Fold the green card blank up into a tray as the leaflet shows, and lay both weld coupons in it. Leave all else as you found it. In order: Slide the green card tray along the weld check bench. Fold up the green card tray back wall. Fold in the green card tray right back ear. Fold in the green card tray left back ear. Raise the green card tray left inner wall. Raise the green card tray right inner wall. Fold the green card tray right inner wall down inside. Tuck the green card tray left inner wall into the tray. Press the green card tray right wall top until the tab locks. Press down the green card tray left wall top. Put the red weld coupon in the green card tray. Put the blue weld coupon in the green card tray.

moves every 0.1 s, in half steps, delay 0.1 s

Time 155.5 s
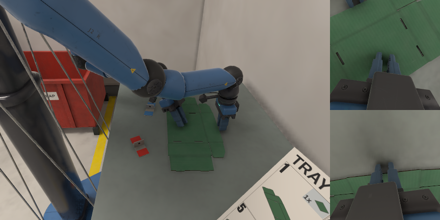C537 R562634398507600501507501400017e489559360 L522632400545582464437500422016e419580442

R485500500530500508500 L500518500
R484500499535500508500
R486500498534504506500
R486498498529508506500
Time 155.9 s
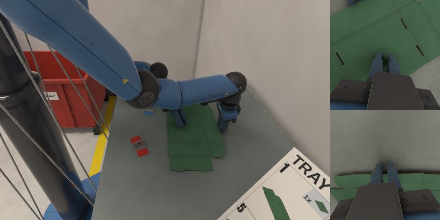C537 R562633398506597523505522403016e486564353 L522632400545582463437499422016e419580442

R484488499520506506500
R480480500510502507500
R474476501505500506500
R467476500504500505500
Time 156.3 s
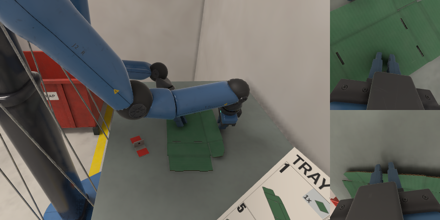C537 R561629398508592537501537407017e482567348 L522632400544582463437499422016e419580442

R458480500503500503500
R450488501504498500500
R439502502
R434514500
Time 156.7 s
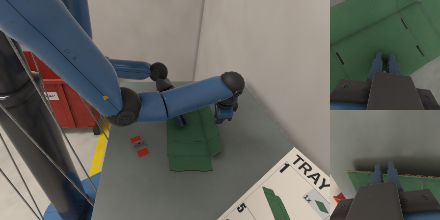C537 R555622398511591541502541409016e474571346 L522632400545582463437500422016e419580442

R443514500
R456514500
R467516500
R477516498
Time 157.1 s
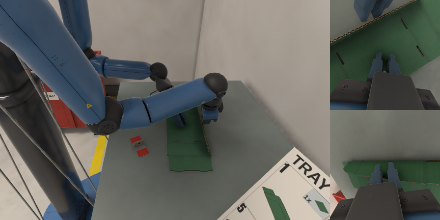C537 R543624398509591541502541409017e464576343 L522632400545582463437500422016e419580442

R501504488494498505500
R527490472486498509500
R548490451480496514500
R560498435474496516500
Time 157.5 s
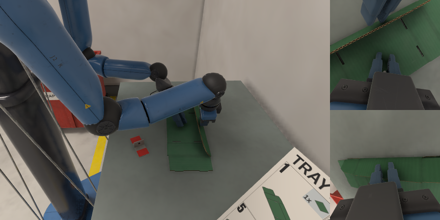C537 R542624395507593537502536407016e465575343 L522632400545581463437500422016e419580442

R561506417471496518500
R553516405469496519500
R531526406470496516500
R510534416475498512500
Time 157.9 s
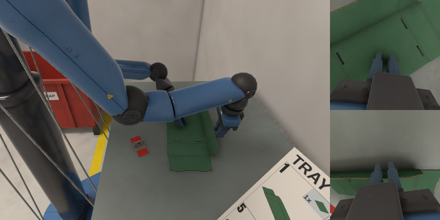C537 R554625377493598517501517401017e482568345 L522632400545582463437500422016e419580442

R494536434479500507500
R487530453485500505500
R477514475492500502500
R468500493497500497500
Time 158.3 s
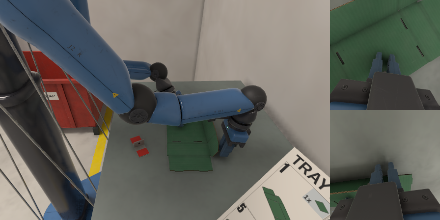C537 R553632362486599501501501400017e485566343 L522632400545582464437500422016e419580442

R459492501500500496500
R452488507501500493500
R455486521500500485500
R460484536499500478500
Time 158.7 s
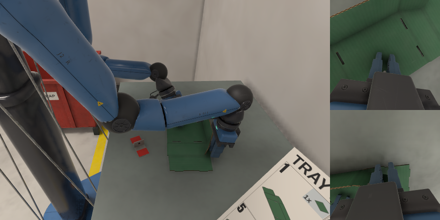C537 R544630361490599500501501400017e473572341 L522632400545582463437500422016e419580442

R467486544500500476500
R477492546502500475500
R485500544501500473500
R491508542501500473500
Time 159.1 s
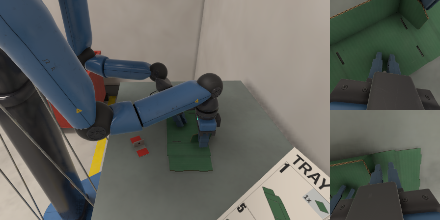C537 R536627370509600500501500400017e458577340 L522632400545582463437500422016e419580442

R499510540502500479500
R508508540500500487500
R518508534500500491500
R523508525
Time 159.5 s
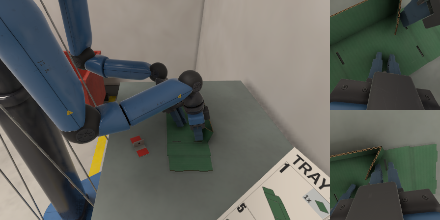C537 R535628379525597500501500400016e452579340 L522632400545582464437500422016e419580442

R521508517501498497500
R512506508
R492502497500496496500
R467498487502490490500
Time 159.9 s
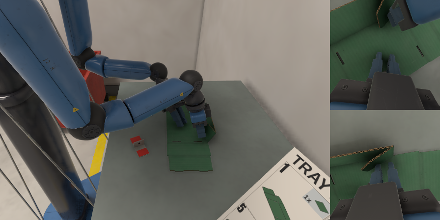C537 R538629383528596501502500400017e454578342 L522632400545582463437500422016e419580442

R430496473502482481500
R412494466502480477500
R441496477501486484500
R483498492
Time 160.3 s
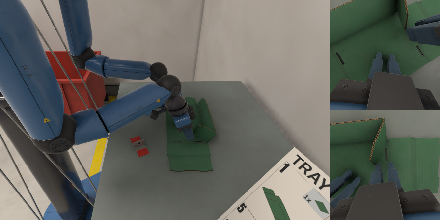C537 R524628378540592506513501401017e435580330 L522632400545582463437500422016e419580442

R503502501
hold
hold
hold
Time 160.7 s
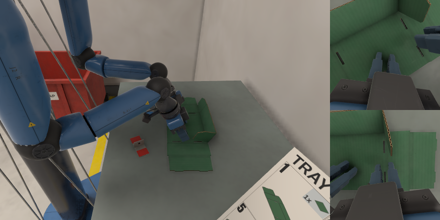C537 R522627377542591507515500401017e432580328 L522632400545582463437499422016e419580442

R504502500
R506504499
hold
hold
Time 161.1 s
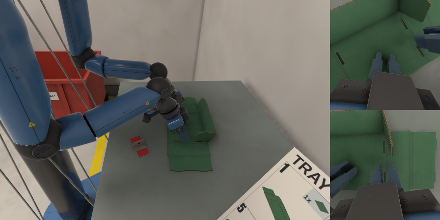C537 R522628377542591507515500401017e432580328 L522632400545582464437500422016e419580442

hold
R502502514500486496500 L506490532506486508500
R502502528502474490500 L512464565512474516500
R500500533504470489500 L523448573513468518500
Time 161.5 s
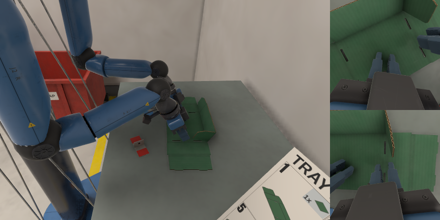C537 R522628379543590510522500403017e432580328 L523630404544585469443500418016e419580442

R499500536504470489500 L527450571512468521500
R498502538502470490500 L533462571512468525500
R498502543503468492500 L543476573513466527500
R501504550506466493500 L563484574512464532500
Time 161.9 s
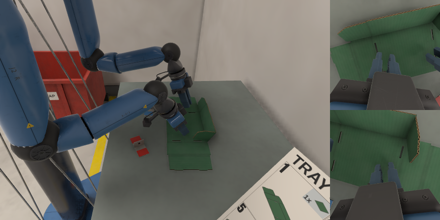C537 R522628387546586523545500410017e431580327 L529621420534593486464499407016e429580439

R501508555506468493500 L581488575511464537500
R501510546504474494500 L583492565509466538500
R501512535505480496500 L576496551506470537500
R499514518 L560510534503478534500
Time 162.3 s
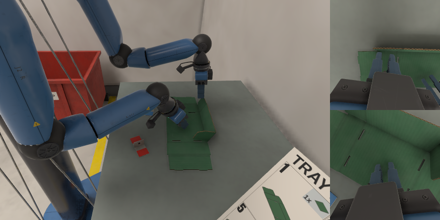C537 R522630398544583535563500422017e433580328 L546619435509600499490500401016e458575438

R497516503 L540526519501484530500
R497516499 L519540509502490523500
R497514499 L508548503501496513500
R497516499 L496548500501498506500
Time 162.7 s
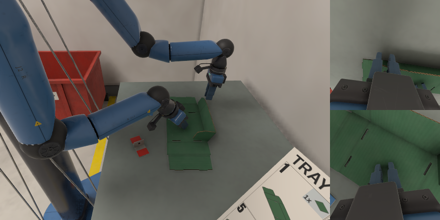C537 R522632399544581538565500424017e433580329 L554626439488599500501500400016e480564439

L487540500
L475520498
L463500497499500498500
L454490497500500496500
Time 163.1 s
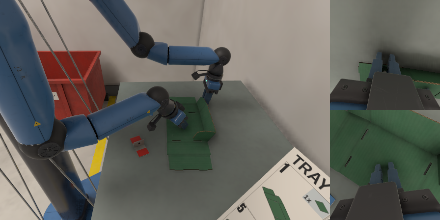C537 R522632399544581538565500424017e433580328 L550632439486599500502500400016e480564439

L451488494501500493500
L453486480500502485500
L460484466501502478500
L467484458499500474500
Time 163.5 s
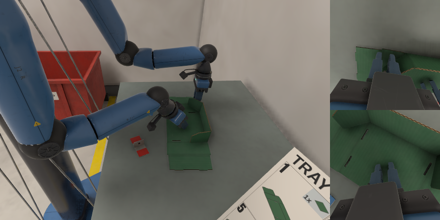C537 R522632399545581538565500424017e433580328 L539629435496600500501500400016e465573438

L475488455499500474500
L483500455501500473500
L491508458502500475500
L498508461500500480500
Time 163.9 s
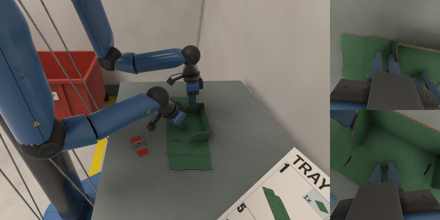C537 R522632399545581538565500424017e433580328 L534627425517599501501501400016e447578437

L507508464498500486500
L516508468498500490500
L521506475499500494500
L519506484
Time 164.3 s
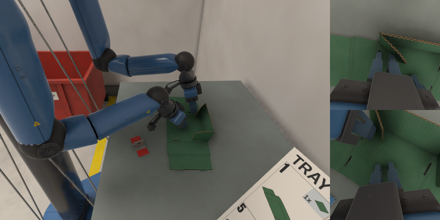C537 R522632399545581538565500424017e433580328 L536628418527596500502500400016e442579436

L511506495499502498500
L477500506498508492500
R498514496 L439496515500514485500
R498510492497502503500 L423492525500518480500
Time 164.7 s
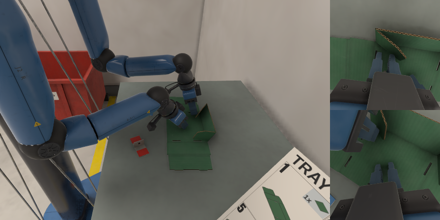C537 R522632399544581538565500424017e433580328 L533629417532595499497500400016e440579436

R497502479495506504500 L427492534498518481500
R496488449492514510500 L456496538499510489500
R498474424490522516497 L485500540502504499497
R503478415488526517497 L500500544503500505500
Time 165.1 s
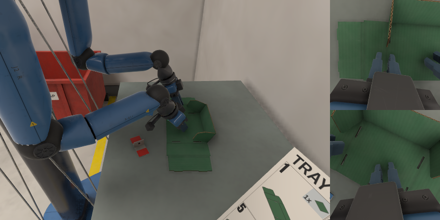C537 R522630392542585531559500419017e432580328 L521627425541591495487500401016e419580441

R503494412487528519500 L504502551502498510493
R506502409486530522500 L504504560504498514500
R508502404483534525495 L504504566506496517500
R510502394482536528500 L506504570506494522500
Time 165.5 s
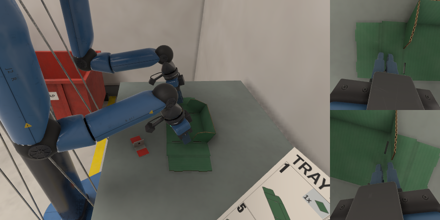C537 R523629372533593515541500409008e431580328 L522628437533594497488501401009e421580439

R515504385484538532493 L510506575506492528491
R518508377486540535500 L515508581508490536500
R518508382488538536500 L516508578509490538500
R512504426491526524500 L511504548505492524500
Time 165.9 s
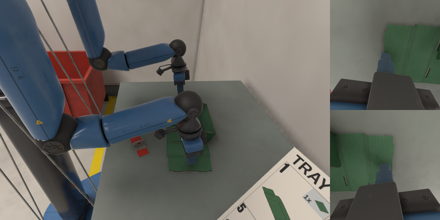C537 R526630347511599498514497401000e439580332 L524629454511599503494504400000e436580440

R503500474 L503500516
L496498502503500501500
hold
hold
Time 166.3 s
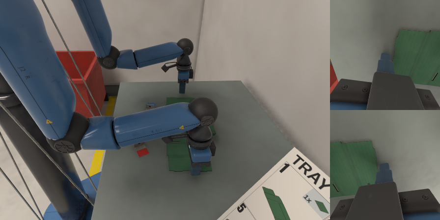C537 R527630341504600495506495400000e446580333 L525630458503600505496505400000e444579442

hold
hold
L503502501
R502498499 L503502501
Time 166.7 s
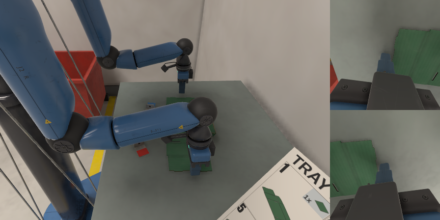C537 R527630341504600495506495400000e445580333 L525630458503600505496505400000e444579442

R500498500
L500500500
hold
hold
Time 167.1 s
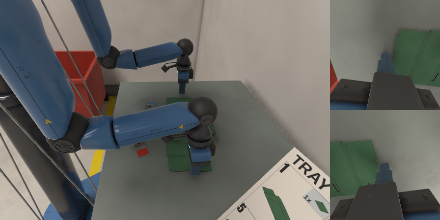C537 R527630341504600495506495400000e446580333 L525630458504600505496505400000e445579442

R497512503500500504500 L498512496499500503500
R494522505501500506500 L496522491500500504500
R492520506500500504500 L496520491500500504500
R494514507 L496514491
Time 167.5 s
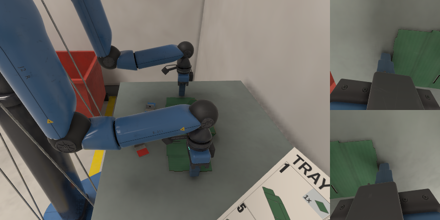C537 R526633342501600495506495400000e446580333 L525633457501600505496505400000e445579442

R496508511 L497506488501500502500
R497502512 L498500486
R499500512 L500500487
R501498513502500499500 L501500488499500498500
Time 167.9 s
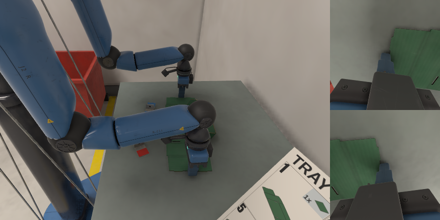C537 R525635343501600494506494400000e446580333 L524634455500600506496506400000e445579441

R501498513503498488500 L501498488496502486500
R501496511503498474500 L499496489495502474500
R497494512504500470500 L497496488496500469500
R497494512503504468500 L497496488500496467500
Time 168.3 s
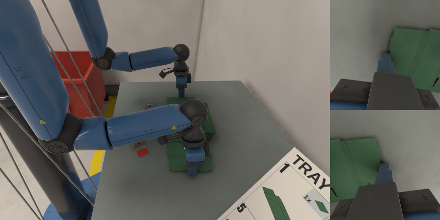C537 R526634344513599493505492400000e441580332 L525634455512599507497507400000e440580441

R501494511502504466500 L499496487500496467500
R502492508500502467500 L499494489501496469500
R502486508502500475500 L501488493499498474500
R500478509503498483500 L501478493498502481500
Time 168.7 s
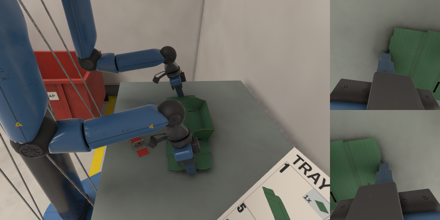C537 R525633344535593490499490401000e429580329 L524633454535593511503510401000e426580439

R501462513503498488500 L499462487497502488500
R501446522 L501448478
R501436535505498496500 L501440464497502497500
R502434543 L502436457
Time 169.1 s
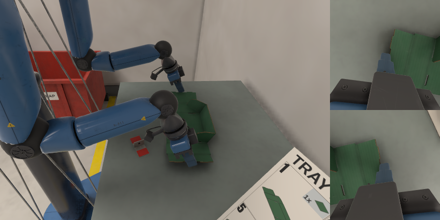C537 R525623346541590491499490401000e425579328 L524623452541590510503510401000e421580438

R502438556504498500500 L501438445496502500500
R502442567507496501500 L502444433493504499500
R501454579512498501500 L502456420487504500500
R499468589518498501500 L503468412482502499500
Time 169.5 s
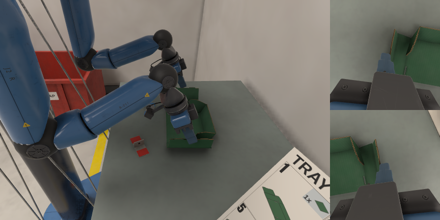C537 R525610359542591494501493400000e431580328 L524610440542590507502507400000e423580439

R499484589520498500500 L503484411480500500500
R500496581520500500500 L502496418480500500500
R500504562516500501500 L500504438485502500500
R502506537509500500500 L501506464489502501500
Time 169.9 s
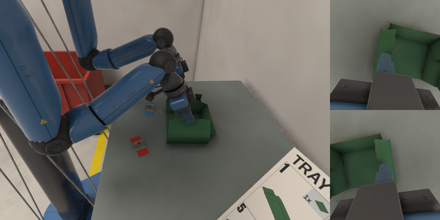C537 R525607377542590507501507400000e437580331 L525607421542590495502493400000e426580440

R501500497500500500500 L501500502498500501500
R502494462493500499500 L500494538509500500500
R501498431488500499500 L499498569513500500500
R500506414487500500500 L498508587513500500500
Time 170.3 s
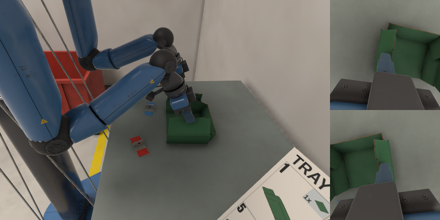C537 R525607374542590505501505400000e437580331 L525606424542591496501495400000e426580440

R500518414 L498518587
R501524422 L500522577503502501510
R500520434497500499500 L503506558501512502508
R500512447497500495500 L510486535502526504521
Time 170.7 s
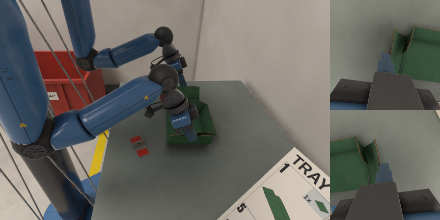C537 R525611356542591501501501400000e430580328 L525610442541591499499499400000e424580439

R501508455498500492500 L517478514503540505500
R500508458499500494510 L526478495503556507534
R501508455499500494506 L538480467503572507500
R500508453499500494510 L547486441504584509500
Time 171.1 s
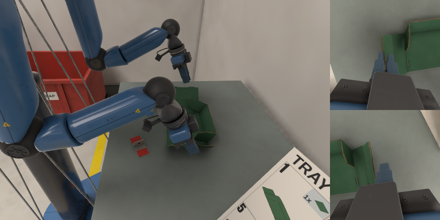C537 R525613346546589501501500400000e423579328 L529606443535593486463500407017e433580440

R500510456499500494500 L550496422506588508500
R500512458500502496540 L549506411508588507500
R501518464499502498540 L546514404507584506500
R501524473500500500540 L541520404508576503500
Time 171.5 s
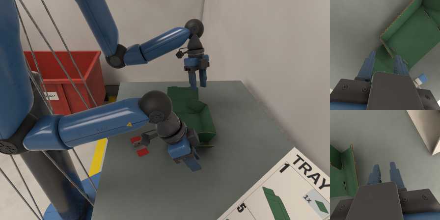C537 R525615337550587501501500400031e418578330 L540606425515596474413500451044e454577440

R499528483500500500532 L528528419505560502500
R499532489 L518534439503546501500
R499534494 L511544457500532500500
R498532496 L504550471499520498500
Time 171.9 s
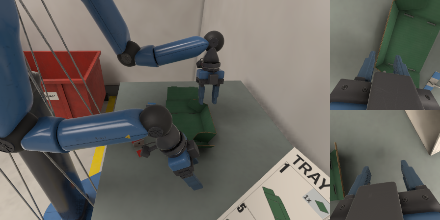C537 R526622333550587501501500400070e417578331 L546613408501597474400499492044e467572434

R498518501 L500550487499510498500
R498506501 L501546497499502498496
L500538500
L498528501500500500460
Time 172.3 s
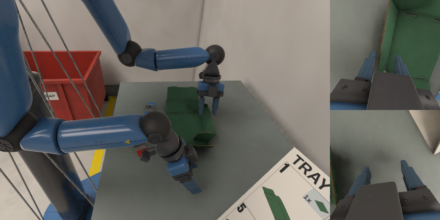C537 R525626333550587500501500400070e416578331 L547624406500596474400500499044e468571433

R500498500 L496514502500500500460
L496504500501500497460
L493498499502500495466
L493496499500500491500
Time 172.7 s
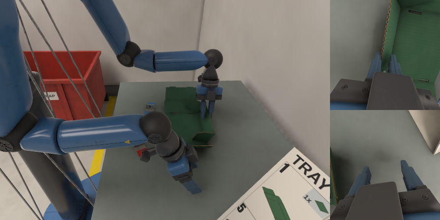C537 R525626333550587500501500400070e416578331 L546626406501597474400501499014e467572433

L494500501
hold
hold
hold
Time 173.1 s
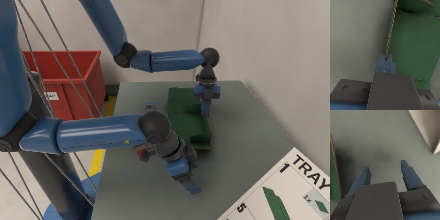C537 R525626333550587500501500400070e416578331 L545625406504597474400504499002e464573434

hold
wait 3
R500498500
hold
hold
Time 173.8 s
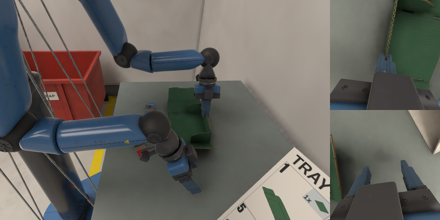C537 R525625333550587500501500400070e416578331 L545625406504597474400504499002e464573434

hold
R512482530500498500500
R521462559
R516444577
R505436586
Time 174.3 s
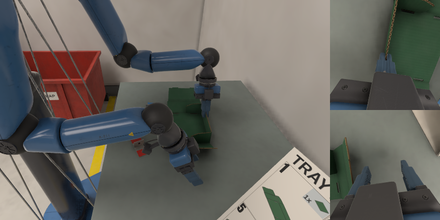C537 R527621339550587501502500400070e419578330 L545625406504597474400504499002e464573434

R500446595
R500464599
R500484599
R500502595
